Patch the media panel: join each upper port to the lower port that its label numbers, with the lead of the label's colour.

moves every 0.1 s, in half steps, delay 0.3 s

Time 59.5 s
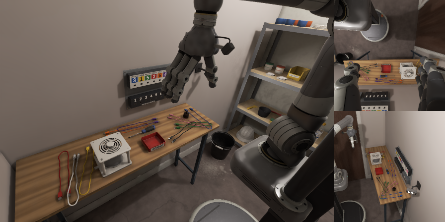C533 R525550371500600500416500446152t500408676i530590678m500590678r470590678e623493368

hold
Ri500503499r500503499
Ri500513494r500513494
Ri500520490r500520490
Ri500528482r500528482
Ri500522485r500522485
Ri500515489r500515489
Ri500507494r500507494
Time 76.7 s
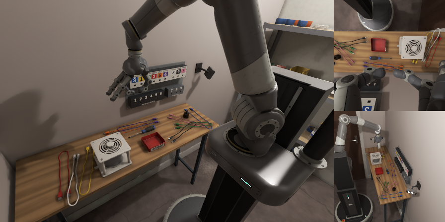C533 R469588428500600500417500444017t500479658i530625657m500519660r470625657e529480360

R508500514500504500500 B501500507
R510500514 B501500506
R512500515502502501500 B501500506
R508500512502504501500 B501500505
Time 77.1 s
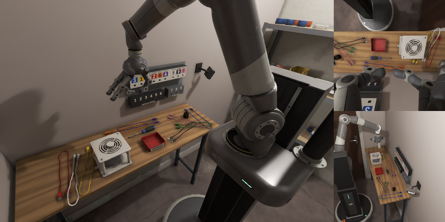C533 R469588429500600499417500445017t500479658i530625657m500519660r470625657e528480359

R505500508 B501500505
R507500511500502500500 B501500504
R507500511 B501500504
R505498508500502500500 B501500503
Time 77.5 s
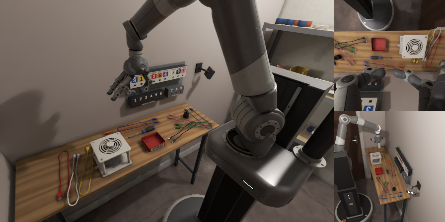C533 R470588429500600500416500445017t500479658i530625657m500519660r470625657e528480359

R505498504 B501500502
R503500503 B501500502
R504500506500502500500
R502500505
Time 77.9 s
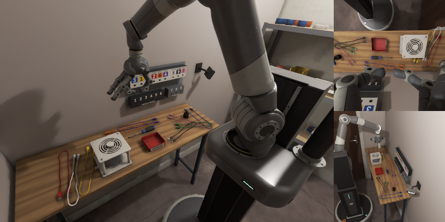C533 R470588430500600500416500445017t500479658i530625657m500519660r470625657e527480359

R502500505
hold
hold
hold
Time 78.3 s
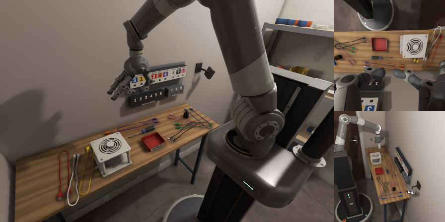C533 R470588430500600500416500446017t500479658i530625657m500519660r470625657e527481359

B496500500
B487500500
B474500500
B461500500
B451500500
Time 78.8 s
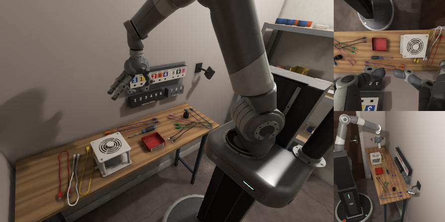C533 R470588431500600500416500446017t500479658i530625657m500519660r470625657e527481359

B445500499
B440500499
B439500500
B441500501
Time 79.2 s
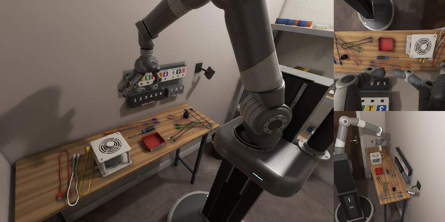C533 R483588440500600500416500446017t500479658i530625657m500519660r470625657e540481369

B446500500
B454500500
B464500500
B477500501
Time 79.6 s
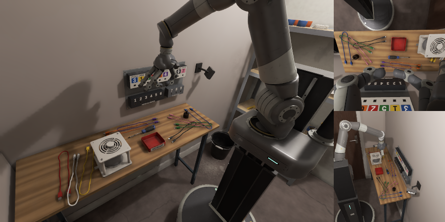C533 R505588456500600500416500446017t500479658i530625657m500519660r470625657e561481385

B490500500
hold
hold
hold
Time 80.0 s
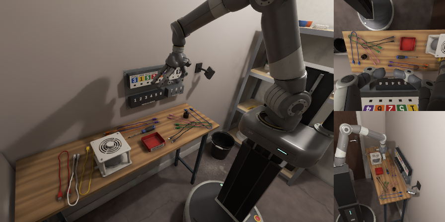C533 R518588466499600500416500446017t500479658i530625657m500519660r470625657e575481395

hold
hold
hold
R518512498500514500500t500501500m500498499
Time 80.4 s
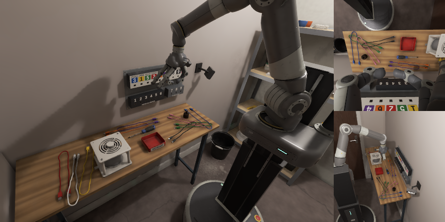C533 R518588466500600500416500446017t500479658i530625657m500519660r470625657e575481395

R539528497500532500500t500504498i500496503m500494497r500496503
R558540498500548500500t500502499i500499501m500497498r500499501
R567546497500558500500t500505498i500495504m500493497r500495504
R569550498500560500500t500499501i500502498m500502502r500502498
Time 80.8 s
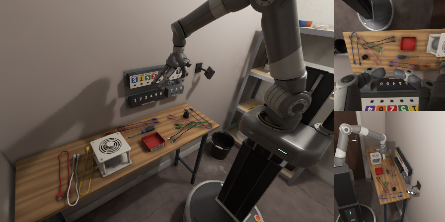C533 R519589466500600500414500449017t500479658i530625657m500519660r470625657e575480395

R567548503498562499500t500499501
R560546505498562499500e481510493
R554544509500562500500e475514493
R550542510500562500500e471518498
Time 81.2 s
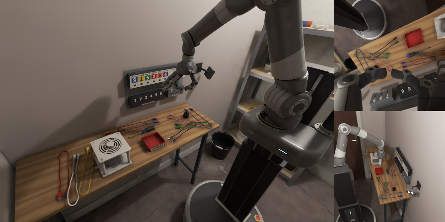C533 R533599466500600500401500489008t500482657i530621660m500514658r470621660e577479393

R546540513500562500500
R546538515500562500500
R542536513498562499500
R538532512498562499500
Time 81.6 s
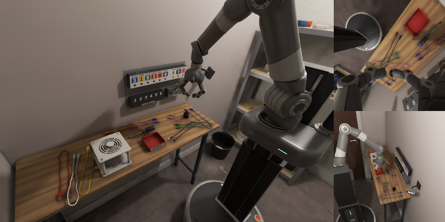C533 R546609467499600499407500537013t500481657i530624657m500517660r470624657e572482392

R536532511500562500500
R536530511500562500500e459532506
R536530511498560499500
R533530510498562499500
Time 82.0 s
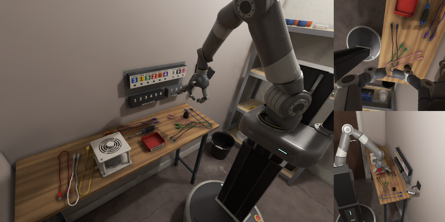C533 R555618470499600498436501577013t500481657i530624657m500517660r470624657e564488394

R533528510501562498500
R531526509501560498500
R531526509500562500500
R530526511498562499500e467544515
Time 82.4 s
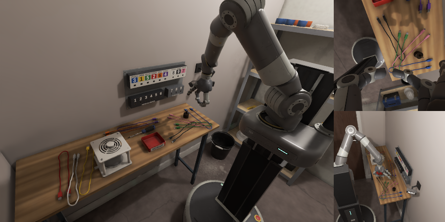C533 R563625473499600498479502598013t500481657i530624657m500517660r470624657e555495397

R528524510498562499500e465546515
R527524508500562500500
R527524508500562500500
R527524508498562499500
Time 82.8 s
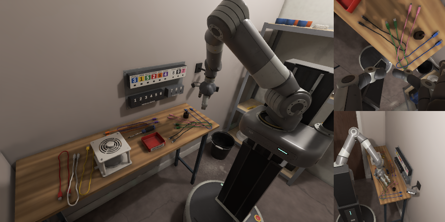C533 R570631475499600498527503596013t500481657i530624657m500517660r470624657e548504400

R526522510499562497500
R524522509499562497500
R524522509498560499500
R523522513498560499500e479550522
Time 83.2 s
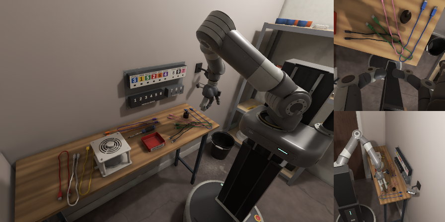C533 R576636477498600497570503572013t500481657i530624657m500517660r470624657e542513404

R521522512498562499500
R519522511499562497500
R520520514501562498500
R520520516501562498500
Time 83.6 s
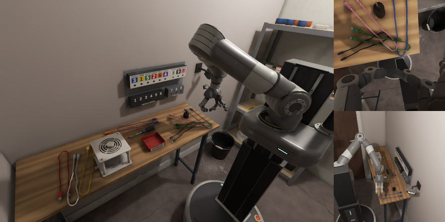C533 R581641479498600497595503531013t500481657i530624657m500517660r470624657e537524409

R517520517499562497500
R515520516497562497500
R516520514498562499500
R518522515498562499500
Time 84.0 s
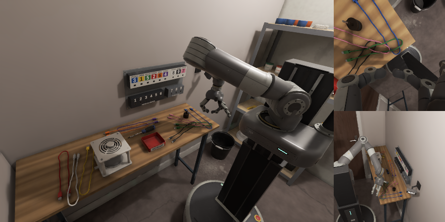C533 R586646482498600497599502483013t500481657i530624657m500517660r470624657e534534413

R517520517498562499500e497548525
R515522516498562499500
R514528514498558499500
R511548510498544499500
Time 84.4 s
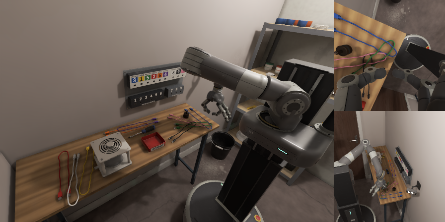C533 R589650486498600496579499439013t500481657i530624657m500517660r470624657e532544419

R506568507498528499500
R502568501
R499554497502502501500
R501530498
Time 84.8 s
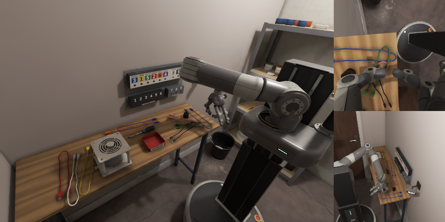C533 R592658489496600495546498411013t500481657i530624657m500517660r470624657e532555424

hold
R500498500500500500500
hold
R501502498
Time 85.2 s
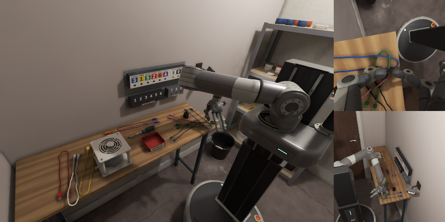C533 R592670489496600495541498409013t500481657i530624657m500517660r470624657e532564425

R501520498
R500538496e502534501
R499540497e501538498
R499536497
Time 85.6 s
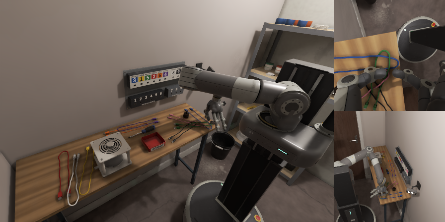C533 R592670489496600495541498409013t500481657i530624657m500517660r470624657e532564425

R501530498
R503526499
R500516500
R500504500
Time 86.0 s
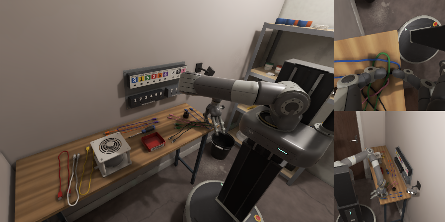C533 R592678488496600495541497409013t500481657i530624657m500517660r470624657e533571425

hold
Rt500499501
Rt500504501m500496500
Rt500505501
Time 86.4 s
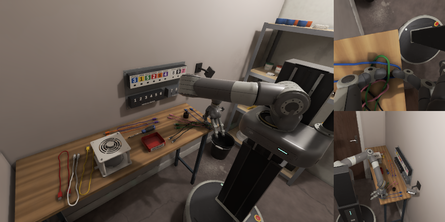C533 R592681488496600495541497409014t500481657i530624657m500518660r470624657e533573426

Rm500495500
Rt500504500m500495500
Rt500504500m500495500
Rm500498500
Rt500504500m500500499
Rt500504500m500501500
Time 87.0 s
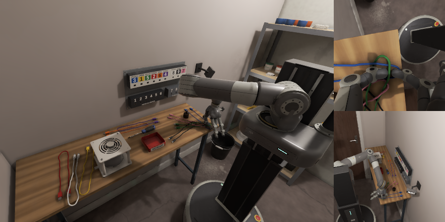C533 R592681488496600496541498409007t500484658i530624657m500515660r470624657e533573426

Rt500504500
Rt500504500
Rt500504500
Rt500504500
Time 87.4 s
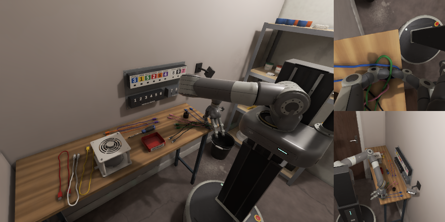C533 R592681489496600496541498409004t500488658i530624657m500515660r470624657e533573426

Rt500504500
Rt500499500m500499500
Rt500506495i500498502m500487493r500498502
Rt500513490i500495504m500476485r500495504
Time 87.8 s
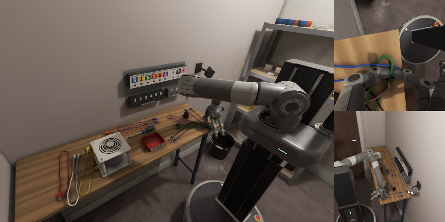C533 R592681489496600496541498409001t500491658i530624657m500515660r470624657e533573426

Rt500519486i500493506m500469478r500493506
Ri500492506r500492506
Ri500492506m500471481r500492506
Rt500517489i500492506r500492506
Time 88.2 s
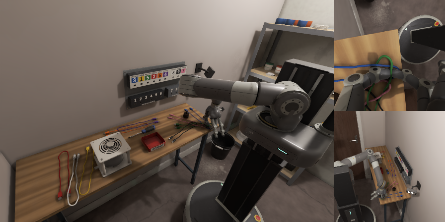C533 R592681488496600496541498409000t500492656i530621659m500514658r470621659e533573426

Ri500492505r500492505
R500498500i500492505r500492505
R500482500i500492505r500492505
R499462502501500498500i500492504r500492504
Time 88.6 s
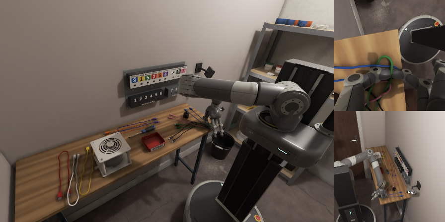C533 R592681488496600496541498409000t500492655i530612666m500513657r470612666e533573426

R497448508505500491500i500492504r500492504
R492444510508500484500i500493504r500493504
R486440514508498484500i500495503r500495503
R482440521507500488500i500495503r500495503
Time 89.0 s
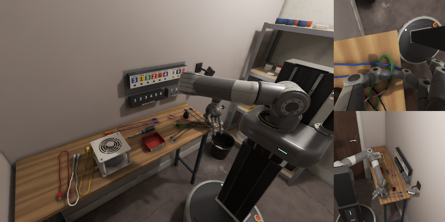C533 R592676489497600496541498409000t500492655i530602672m500513657r470602672e532570425

R483440523505500491500e493482474
R481440523
R481440523499500502500
R483440522495500507500
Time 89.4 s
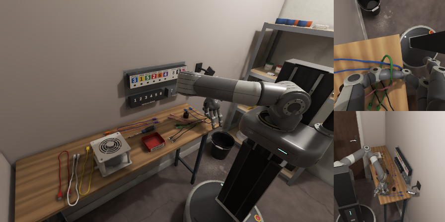C533 R589662493508600502541499409000t500492655i530596676m500513657r470596676e529566415

R486440520491500514500
R486438516489500517500
R492436510493500514500
R494434504495500509500
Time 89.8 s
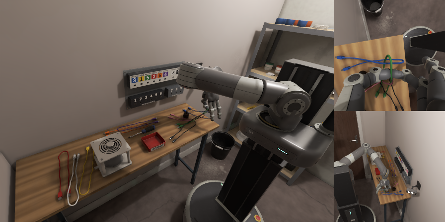C533 R585649498505600501541499409000t500492655i530594676m500513657r470594676e529557415

R496434499
R498432499e510460491
R498434499
R498434499
